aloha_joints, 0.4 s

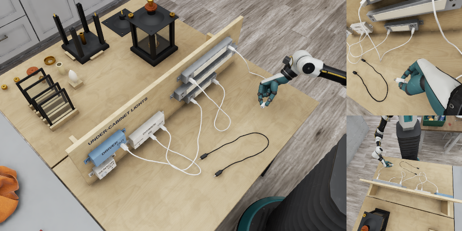R joints -3 43 110 71 -68 47, 413 -268 81, -15 78 -60, 89 -16 -43, 1, tips 16 36 124, 16 59 125, 7 45 62, -10 43 56, -22 42 51. Torso joints 428. Base. Camera 409 569 1058, 27 -50 -82, -89 -47 0
[-0.053, 0.747, 1.912, 1.230, -1.191, 0.822, 0.01, 0.016, 0.036, 0.124, 0.016, 0.059, 0.125, 0.007, 0.045, 0.062, -0.010, 0.043, 0.056, -0.022, 0.042, 0.051, 0.428, 0.000, 0.000, 0.000]

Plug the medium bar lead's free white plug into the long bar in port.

[-0.066, 0.648, 2.020, 0.928, -1.251, 1.452, 0.00, 0.017, 0.045, 0.121, 0.017, 0.050, 0.122, 0.007, 0.045, 0.062, -0.011, 0.042, 0.056, -0.021, 0.041, 0.052, 0.428, 0.000, 0.000, 0.000]
